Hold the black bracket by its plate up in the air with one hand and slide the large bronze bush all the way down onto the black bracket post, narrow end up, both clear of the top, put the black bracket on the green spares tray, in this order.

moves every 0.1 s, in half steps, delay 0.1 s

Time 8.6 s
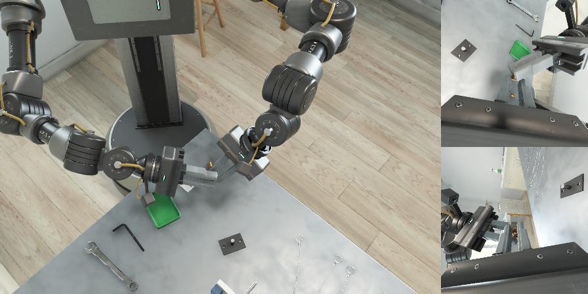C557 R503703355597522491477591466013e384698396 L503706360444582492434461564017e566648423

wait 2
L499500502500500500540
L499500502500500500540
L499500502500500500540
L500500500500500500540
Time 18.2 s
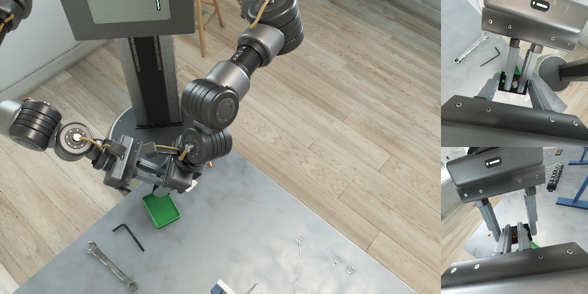C557 R475702355585552488485501401013e360672390 L471704355450587508515500599059e533635409

R499504502500500500500
hold
hold
hold
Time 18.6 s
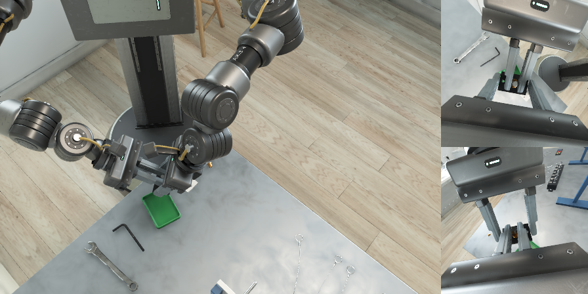C557 R475703355585552488485501401018e360672390 L471704355450587508515500599059e533635409

hold
R500498500
R493496501
R486490503
R476484505
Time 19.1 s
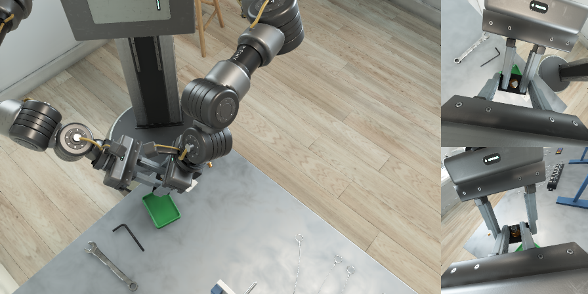C557 R474702355584552488485501401023e359672391 L471704355450586508515500599059e533635409

R468480504 L502500501
R461476505 L512502498500498500500
R456472507 L519510497500492500500
R455470509 L509536495498474499500
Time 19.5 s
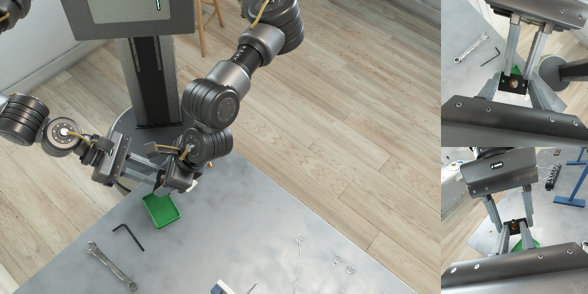C557 R468699356584552487485501401023e354670392 L472704355450587507514500599059e534635409

R456472507 L493562495498454499500
R458474506 L480578496500440500500
R462476507 L472580494499438502500
R467478505e473478508 L471572496499446502500
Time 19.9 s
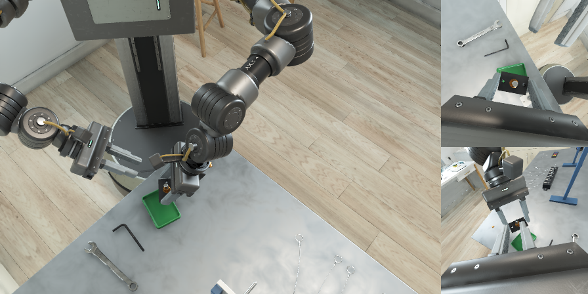C557 R459693357584552487485500401023e345667394 L472716354451587492485500599059e542645410

R472482503 L477558499500456500500
R479486504 L485540500500468500500
R485492504 L491524500498482499500
Re495500502 L496510500498492499500e496500498
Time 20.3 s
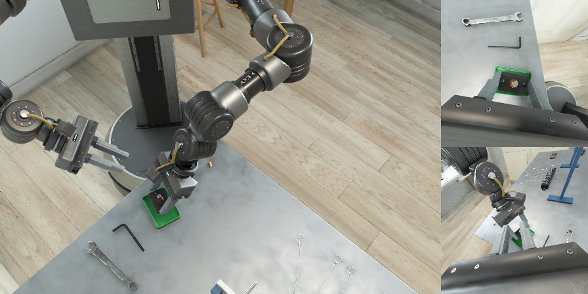C557 R453689358584552488485501401023e340664396 L467729353456587477453500588059e543656409

hold
hold
R500498500
hold
hold
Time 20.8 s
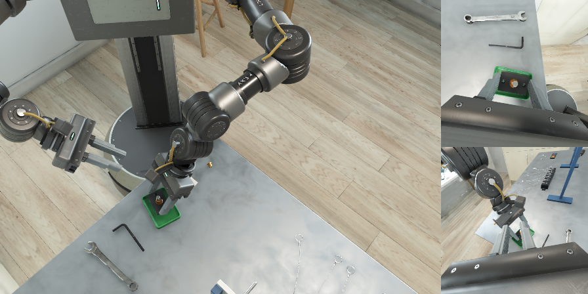C557 R452688358584552488485501401023e339664396 L466730353457587474450501587059e543656409

L500514500
L501528498502500501500
L501536498
L500536500
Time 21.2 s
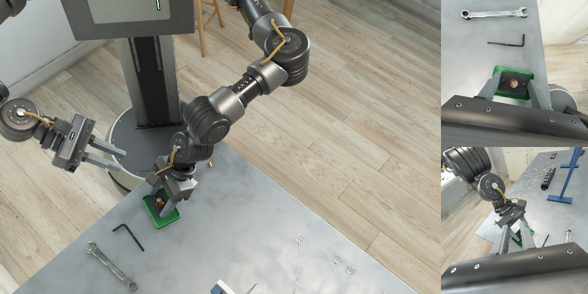C557 R452688358584552488485501401023e339664396 L466734353457587475450500587059e542658409

L502530501
L502518501
L500506500
L499502502
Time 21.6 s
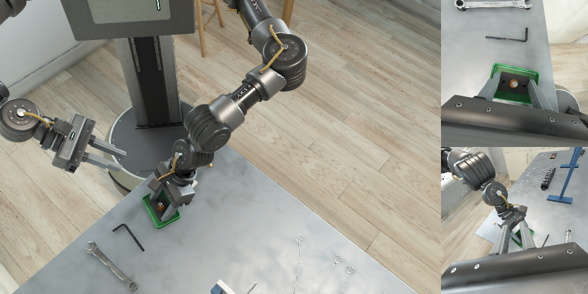C557 R452688358584552488485501401023e339664396 L466739353457587475450500587059e542663409

hold
hold
L499502502500500500510
L499502502500500500505
hold
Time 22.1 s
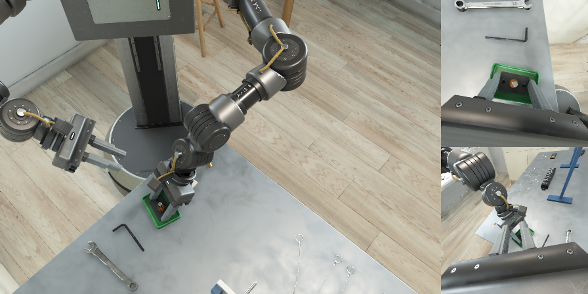C557 R452688358584552488485501401023e339664396 L466739353457587475450501587059e542663409

L500502500
hold
L500492500
L500484500
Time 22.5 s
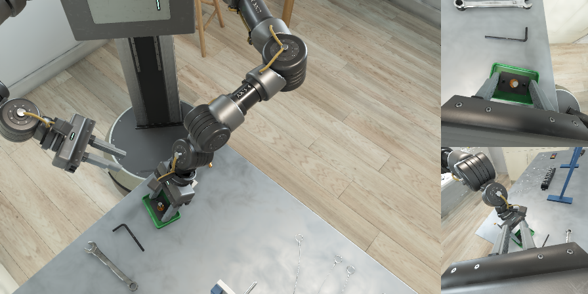C557 R452688358584552488485501401023e339664396 L466739353457587475450500587064e542663409

L500472500
L500462500
L500444500
L500428500e506452502
